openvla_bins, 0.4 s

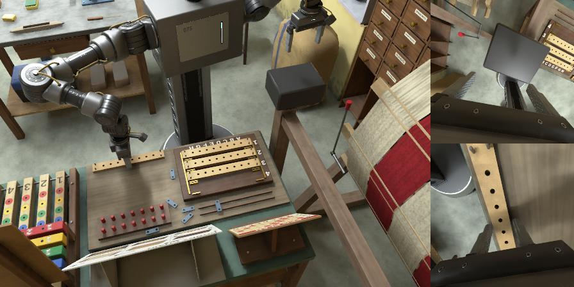R -342 62 1367, 2 63 78, 24 75 -61, 46. L 308 -349 1219, 2 63 78, -92 32 -24, 110. Base. Camera 1129, -2 -63 -78

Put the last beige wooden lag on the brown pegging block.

128 130 131 128 128 128 106 128 128 128 128 128 128 255 128 128 128
